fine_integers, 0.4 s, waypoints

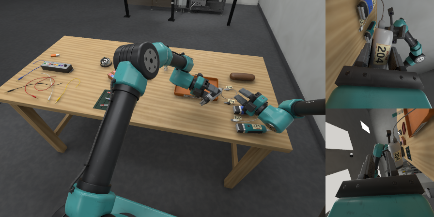R 699 -161 161, 55 83 9, -13 19 -97, 30. L 698 -39 130, -9 -96 -26, -9 -25 96, 46. Camera 44 23 718, 63 19 -76, 29 -96 0
69929,-16102,16067,-13674,5801,-2981,2991,69819,-3875,12965,18238,-1512,-209,4628

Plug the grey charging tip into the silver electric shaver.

69506,-16550,16346,-13671,5773,-2960,2991,69252,-4633,10257,20991,-5976,1362,3061
